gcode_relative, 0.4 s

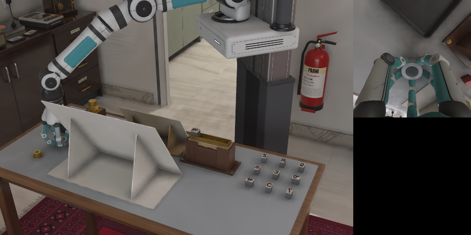R 762 45 23, 0 0 -100, -49 87 0, 41, tips 0 -28 146, 26 -8 146, 17 23 146, -17 24 146, -28 -9 146. Base. Camera 738 1524 880, -25 -84 -48, -95 30 -3

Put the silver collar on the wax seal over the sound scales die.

G91 G1 X-21.9 Y-6.8 Z68.7 A0.2 B0.0 C11.3 S26.6
